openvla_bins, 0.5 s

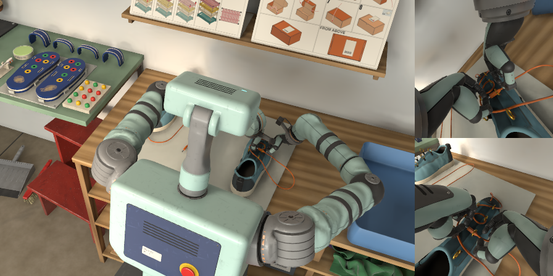R 205 52 1434, -67 70 26, 13 -24 96, 6, tips 15 26 91, 15 52 91, 5 37 62. L 167 34 1440, -7 78 63, -36 57 -74, 0, tips 15 -32 90, 16 -44 92, 6 -37 53. Base. Camera 1123, 5 -72 -70

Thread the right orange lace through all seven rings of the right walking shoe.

138 125 124 136 118 139 17 128 128 128 128 128 128 128 128 128 125 125 127 137 119 140 0 128 128 128 128 128 128 128 128 128 128 128 128
